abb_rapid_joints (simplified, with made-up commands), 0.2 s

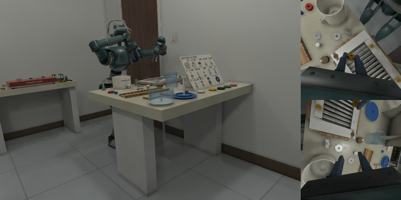R joints 116 51 -83 125 -81 83 151, 398 -130 1016, 40 23 -89, 86 23 45, 44. L joints 93 26 -72 84 116 -101 95, 441 54 975, -28 -33 -90, -52 84 -14, 24. Torso joints 261. Base. Camera 1787 -1557 1055, -64 73 -22, 76 65 -6
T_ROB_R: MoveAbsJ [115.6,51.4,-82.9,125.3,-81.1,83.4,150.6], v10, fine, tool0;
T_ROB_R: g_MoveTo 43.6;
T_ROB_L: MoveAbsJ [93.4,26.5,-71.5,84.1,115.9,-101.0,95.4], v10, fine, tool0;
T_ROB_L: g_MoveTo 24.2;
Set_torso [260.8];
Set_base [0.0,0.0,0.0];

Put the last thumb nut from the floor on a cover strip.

T_ROB_R: MoveAbsJ [118.8,46.9,-80.0,128.4,-84.7,82.7,146.7], v300, fine, tool0;
T_ROB_L: MoveAbsJ [91.3,23.1,-68.6,79.4,121.3,-99.1,97.2], v200, fine, tool0;
T_ROB_L: g_MoveTo 0.3;
Set_base [-0.3,-0.1,0.0];
